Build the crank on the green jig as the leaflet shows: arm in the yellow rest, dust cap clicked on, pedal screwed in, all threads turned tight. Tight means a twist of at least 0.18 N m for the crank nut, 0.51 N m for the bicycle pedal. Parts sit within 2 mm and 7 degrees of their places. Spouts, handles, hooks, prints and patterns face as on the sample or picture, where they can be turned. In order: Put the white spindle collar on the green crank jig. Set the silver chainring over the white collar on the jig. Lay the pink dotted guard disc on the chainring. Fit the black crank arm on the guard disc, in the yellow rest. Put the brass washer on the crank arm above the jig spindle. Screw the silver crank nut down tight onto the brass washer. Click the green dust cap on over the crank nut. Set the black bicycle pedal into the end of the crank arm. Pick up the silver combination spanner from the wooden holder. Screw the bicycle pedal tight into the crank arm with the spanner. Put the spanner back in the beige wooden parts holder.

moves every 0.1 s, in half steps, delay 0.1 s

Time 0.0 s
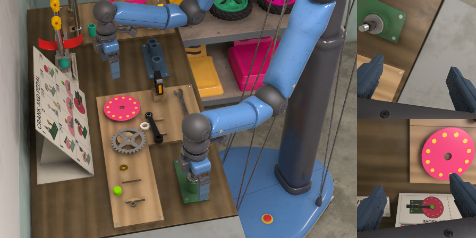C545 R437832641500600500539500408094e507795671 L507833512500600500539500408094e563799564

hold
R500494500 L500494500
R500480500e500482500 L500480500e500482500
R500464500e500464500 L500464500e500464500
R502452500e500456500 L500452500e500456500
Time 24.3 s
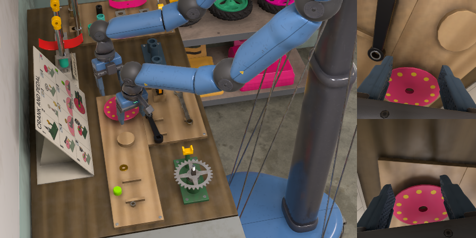C545 R436858640510598481588500547068e507777654 L454857606491598518412501452068e531777568

hold
hold
hold
hold
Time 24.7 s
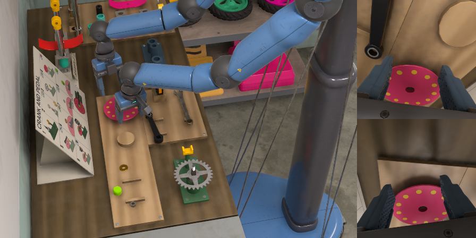C545 R436858640510598481588500547068e507777654 L454858607490598519412500453068e530776569

R499518496502496502500 L502518502500496500500
R499534494502494502500 L503536505500494500500
R501532494500496500500 L504534503500496500500
R500522498 L500522500
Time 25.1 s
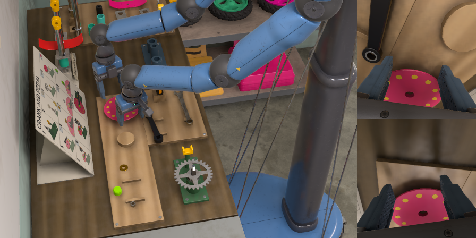C545 R436862639510598482587500549068e505776653 L454862608490598518413500451068e529775570

R500512500 L500512500
hold
hold
hold
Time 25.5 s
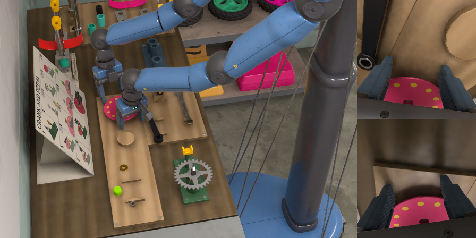C545 R436865639510598482587500549068e503775653 L454865608490598518413500450068e527774570

R503500496 L499498504
R503500492 L497500508
R506500491 L494500509
R506498491 L494498509
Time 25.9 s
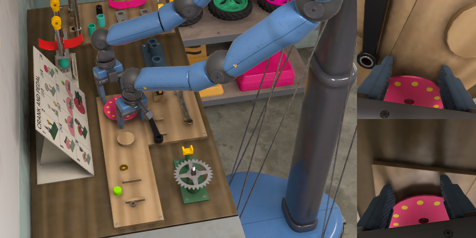C545 R437865638510598482587500549068e504775653 L454865609490598518413500451068e526773571

hold
L499498506
hold
hold
R503484492 L499478504
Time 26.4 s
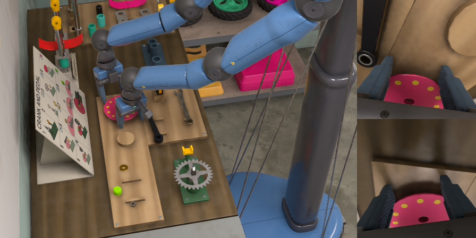C545 R437865637510598483587500550068e505776652 L453865609490598518413500450068e525771572

R506464489 L500460500
R514458480 L508454489
R526460468498502500500 L516456476502502500500
R539464450498506500500 L528462456502504500500
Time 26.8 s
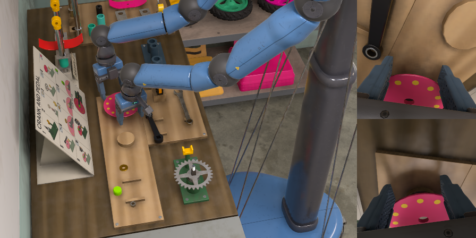C545 R438859636510598483587500550068e509779652 L454859608490598518413500450068e531776569

R550468434498508498500 L539466440502506502500
R556474427498506498500 L544472433502508500500
R556476425498506500500 L544474433502508500500
R556476425498508500500 L544474433502506500500
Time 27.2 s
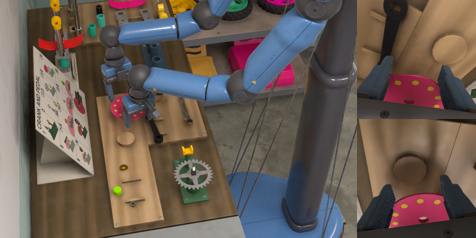C545 R447852624509598482589500546068e520785649 L462852595491598518411500454068e543785561

R556474427498508498500 L544472433502506500500
R556474427496506497500 L544472433502506500500
R556476425496506499500 L544474433500506500500
R556476425498508500500 L544474433500508500500
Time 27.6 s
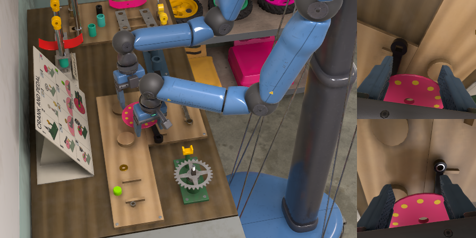C545 R459846609508598482591500541068e530788646 L472846579492598519409500459068e556790554

R556474425498508500500 L544474433502508500500
R556474425496506497500 L545476431502506500500
R556476425496506497500 L545478431502506500500
R556478425498508500500 L545478431500506500500
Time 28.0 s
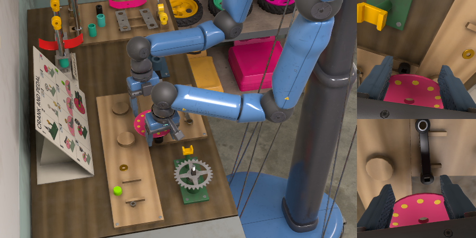C545 R471841594507598482593500536068e536790643 L482841564493598519407500464068e566792550

R556480423498508500500 L545480431500506500500
R556484423496506499500 L547482431500506500500
R556486423496506499500 L547486431502506500500
R556492423498506498500 L547494431502506500500
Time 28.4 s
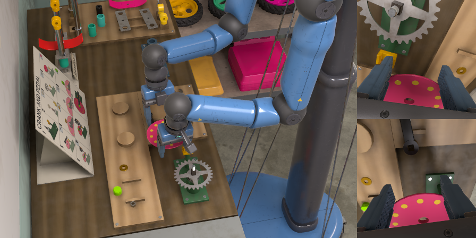C545 R482837579506598481595500531068e540790640 L492837548494598519405500469068e574793549

R557498421498508498500 L547500429500506500500
R557502421496508499500 L545504429500506500500
R554504422496506499500 L545506431500506500500
R548510433496506499500 L541512442500506500500
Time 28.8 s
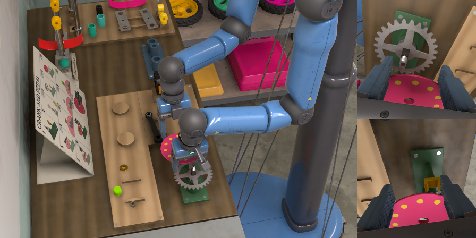C545 R494837563505598481597500526068e542789636 L503837532495598520403500474068e579793550

R538514446 L532516457502504500500
R522508467 L518510477
hold
hold
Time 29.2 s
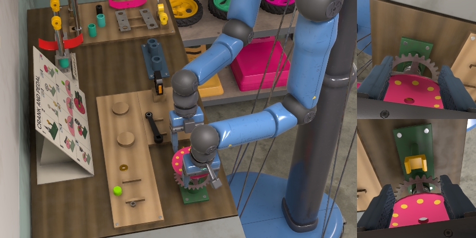C545 R502839553504598481597500523068e543789631 L510839521495598520403500478068e580793550

L499500506
R501498494498500500500 L499500504500500500500
hold
R501500494 L499502504
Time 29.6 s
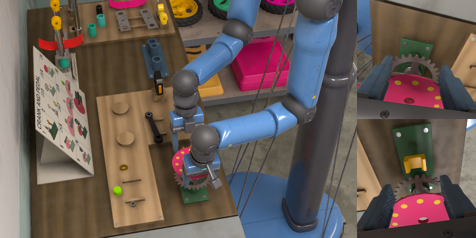C545 R502839553504598481597500523068e543788631 L510839521496598520403500478068e580793550

R501506494 L499508504502498500500
R501512494 L501514506
R501518496 L501518506
R501520496 L499522506
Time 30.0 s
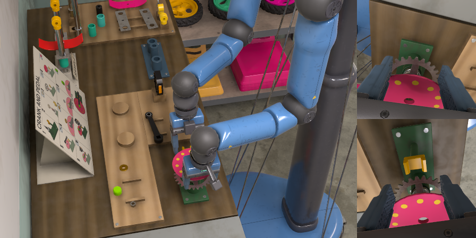C545 R502841553504598481597500523068e543788631 L510841521496598520403500477068e580793550

R501522494 L499524504
R501522494 L499522504
R501522494 L501524504
R501522496 L501524506
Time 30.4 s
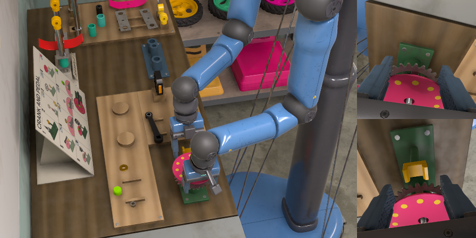C545 R502846553504598481597500523068e543789632 L510846521496598520403500477068e581793550

R501520496 L499522506
R501516494 L499518504
R501510494 L499510504
hold
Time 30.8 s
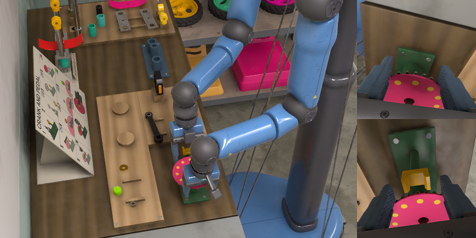C545 R502851553504598481597500523068e543789631 L510851521496598520403500477068e581793551

hold
hold
R498500502 L500502498
R497500508 L503502492
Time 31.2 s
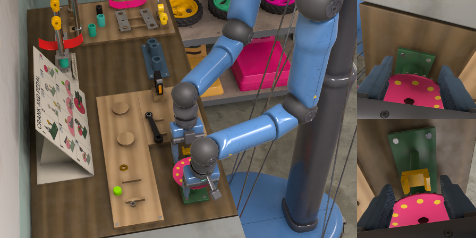C545 R502851553505598480597500523068e543788631 L510851521496598520403500477068e581793551

R496502513 L504500487
R497500516 L504498487
L502498490
hold
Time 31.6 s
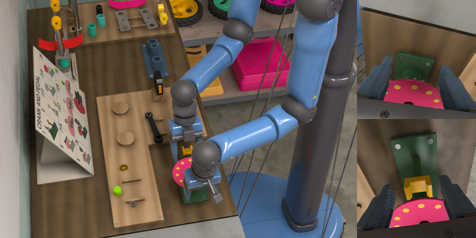C545 R502851555504598480597500523068e543789633 L510851519495598521403500477068e580793550

hold
R500500500
R500494502 L500496502
R499468504 L499472506
R498442514500502498500 L493448515498500500468
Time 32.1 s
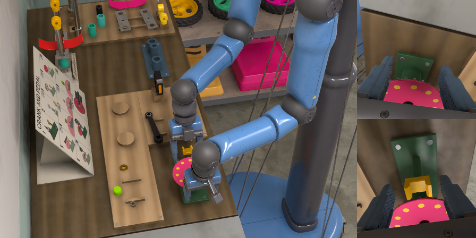C545 R502850556505598480597500523068e544789634 L510850519495598521403500477068e580793550

R490444547503518496500 L483442538496498499500
R481458582507534495520 L473446562496498497500
R478476602509542494500 L468460580494498497500
R475486607509544494500 L463476585494496499500
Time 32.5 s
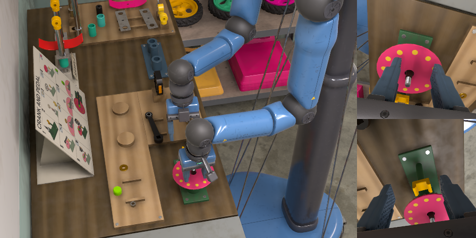C545 R499839568504598482600497506068e545791639 L506838528496598517403500476038e580793550

R475492609507544493500 L460490586494496499500
R475492609507544495500 L460500588494498499500
R477492608509544495500 L462510587496498497500
R477492608511544496500 L460516586496498497500
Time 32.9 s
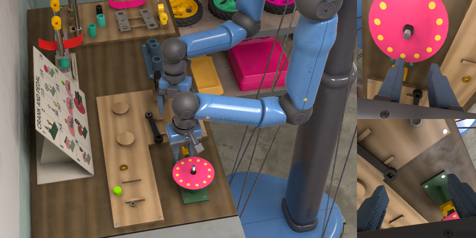C545 R493836592503599486596493473088e551793649 L497837548497599512404501474036e578793550

R475492609509544495500 L460520586494496499500
R475492609509544497500 L460522586494496499500
R474494611509544497500 L463528585496498499500
R476498612509546497500 L463536581496498499500
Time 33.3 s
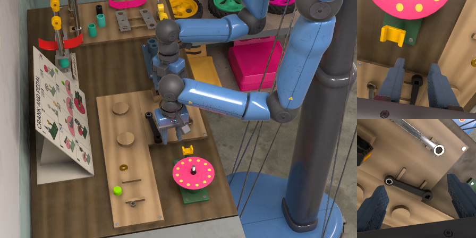C545 R488834615502600491582493443088e556793654 L488841567499600507404501471036e569792551

R475500609508546499500 L464542579494498499500
R477500610508544499500 L466544577494498499500
R477500610508544499500 L466544577496498499500
R475502605508544499500 L466540575496496499500
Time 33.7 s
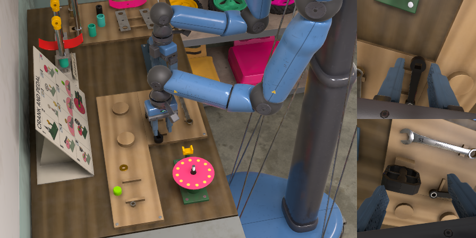C545 R482834639501600495558495419088e558793656 L481851584500600503405501470036e558790557

R478502590508536501500 L473532560496498499500
R484502566506526501500 L480524543
R492500535504514501500 L490512521500500502500
L499502504
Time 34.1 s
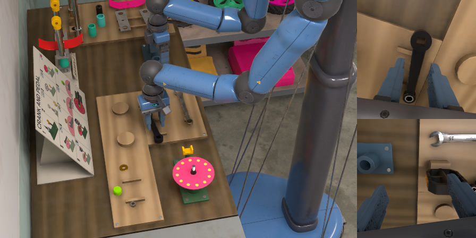C545 R478835656500600499537499407088e556793656 L475857596501600500405501469036e548786564

R502498500 L502498498500500500500
hold
R500500500
L500504502
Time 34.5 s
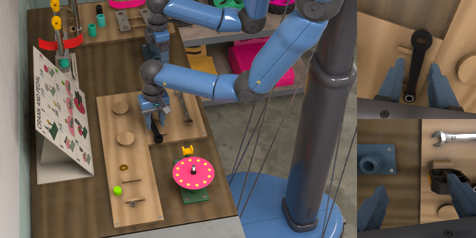C545 R478834656500600500536500407088e556793656 L475857596500600500405500468036e547786564

L498518502
L498532500
L500532498
L502522498
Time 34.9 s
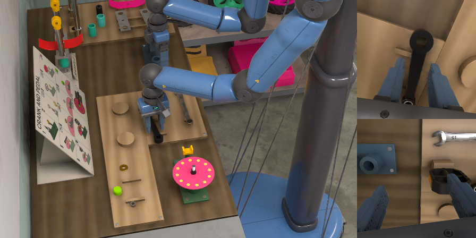C545 R478834657500600500536500407088e556793656 L475862596500600500405500468036e546785565

L502512498
L500504500
hold
hold
L502500500500498500472
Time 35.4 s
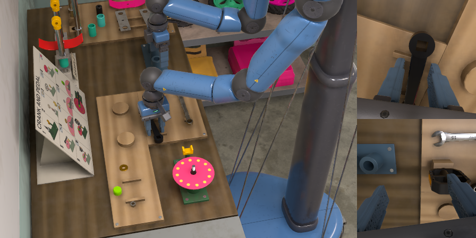C545 R478834656500600500536500407088e556793656 L475864596500600500405500468036e546785565

hold
hold
L500498500
hold
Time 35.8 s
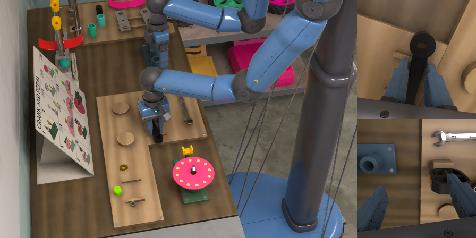C545 R478834656500600500536500407088e556793656 L475864596500600500405500468020e546785565

hold
hold
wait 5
L506472491500502500500
L514446476
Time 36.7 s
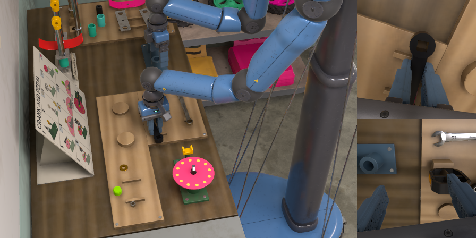C545 R478834656500600500536500407088e556793656 L475864596500600500405500468019e546785565

L526438456500504500500
L535438437500504500500
L541440430500506500500
L543442428500506500500
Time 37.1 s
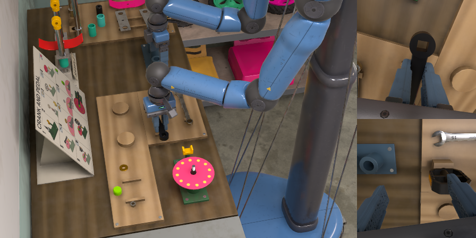C545 R478834656500600500536500407088e556793656 L481850585500600500404500471019e555789559

L543448426500506498500
L544454424498506498500
L545464421498506500500
L547474417500506500500
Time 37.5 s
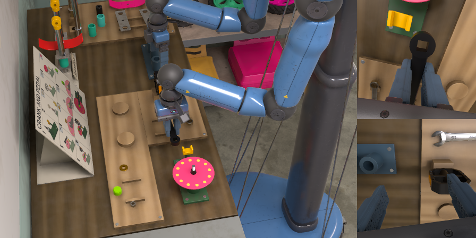C545 R478834656500600500536500407088e556793656 L491839569500600500403500475019e567792553

L550482413500506500500
L549486417498506500500
L538500434498504500500
L526512454498504500500
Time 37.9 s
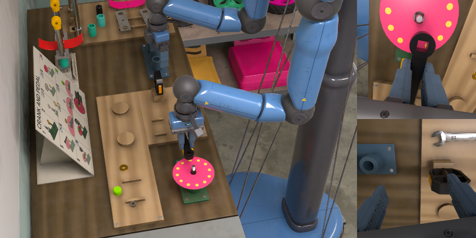C545 R478834656500600500536500407088e556793656 L502835551500600500402500479019e579793550

L512510478
hold
hold
L500500500
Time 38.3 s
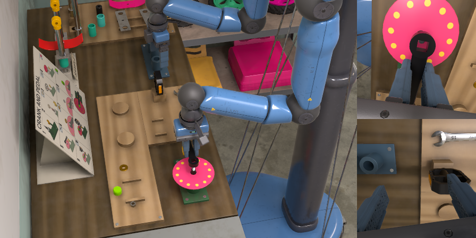C545 R478834656500600500536500407088e556793656 L504837547500600500402500481019e583793550

hold
L500508498
L500518498
L500524500
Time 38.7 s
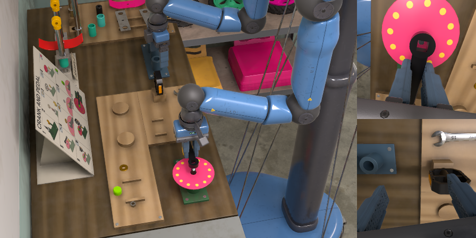C545 R478834656500600500536500407088e556793656 L504839546500600500402500481019e583793550

L500524500
L500516500502500500500
hold
L500498500500500500500
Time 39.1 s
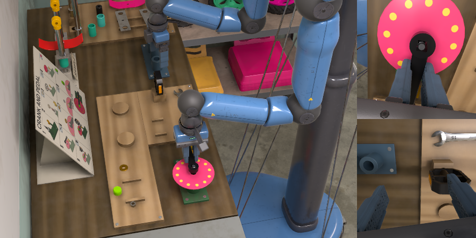C545 R478834656500600500536500407088e556793656 L504843546500600500402500481019e584793550

hold
hold
L502500502
L502502502
L502506500
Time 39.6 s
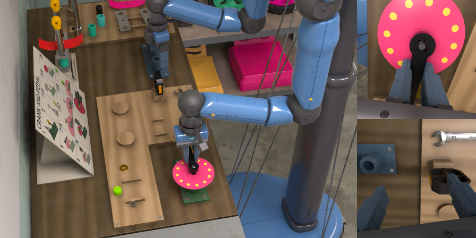C545 R478834656500600500536500407088e556793656 L504843547500600500402500481019e584793550

L500510500
L500514500
L500516500
L502510500
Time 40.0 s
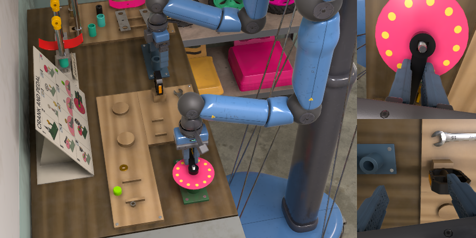C545 R478834656500600500536500407088e556793656 L504846547500600500402500481019e584793550

hold
hold
hold
L500500500500500500517
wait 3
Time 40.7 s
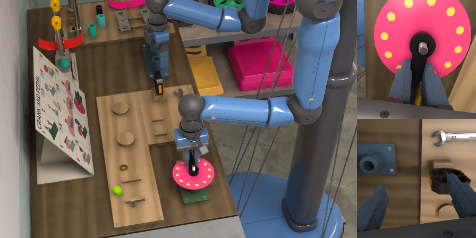C545 R478834656500600500536500407088e556793656 L504847547500600500402500481019e584793550

hold
hold
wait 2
L489476502500498500500
L475456506500492500504
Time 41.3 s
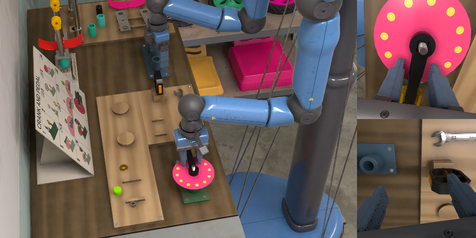C545 R478834656500600500536500407088e556793656 L504847547500600500402500481036e584793550

L447466511500482500500
L422490517500472500500
L411512521500470500500
L411528521500470500500
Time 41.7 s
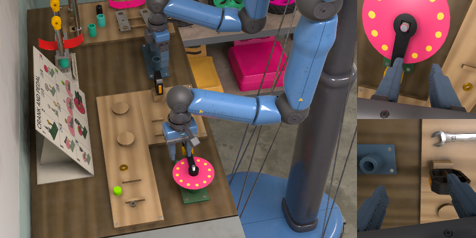C545 R478834656500600500536500407088e556793656 L494841549500600500405500468040e573793550

L416536518500472500500
L418540518500472500500
L420542518500472502500
L418542518500472502500
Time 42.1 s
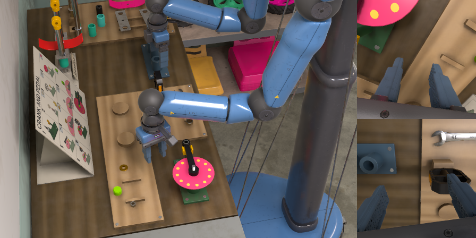C545 R478834656500600500536500407088e556793656 L474849553501600500414501448040e554789551

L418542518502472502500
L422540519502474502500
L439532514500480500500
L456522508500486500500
